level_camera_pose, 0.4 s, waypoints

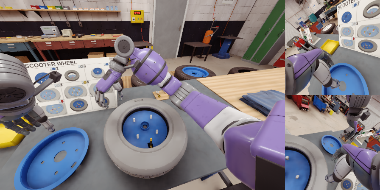R -128 281 307, 5 100 3, -81 5 -58, 49, tips 15 14 124, 21 79 125, 4 78 125, -12 82 122. L -335 282 183, 5 100 0, 98 -5 -21, 52, tips 15 -13 125, 21 -81 126, 4 -80 126, -13 -80 122. Base. Head -34 38. Camera 434, 0 62 78, 100 0 0
R468570327505600503419505442049t500500500i500500500m500500500r500500500 L416570296505600500598495479052t500500500i500500500m500500500r500500500 B500500500 E500500

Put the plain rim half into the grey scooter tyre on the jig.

R456571320507600506425509434038t500505500i500492500m500495500r500490500 L412571288506600495573492432036t500491500i500510500m500509500r500508500
